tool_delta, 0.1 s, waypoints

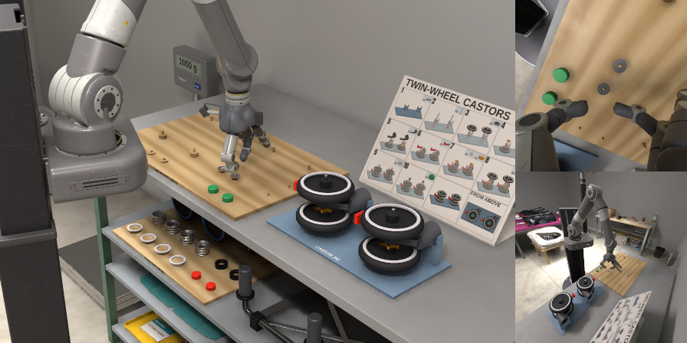R -45 846 1752, 1 100 1, 36 -1 93, 39, tips 0 -33 157, 30 124 157, 0 30 160, -30 123 158. Base. Camera 907, 0 44 90, 100 0 0

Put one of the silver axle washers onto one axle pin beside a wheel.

R513507518500501499501t500500500i500500500m500501499r500502498 B500500500
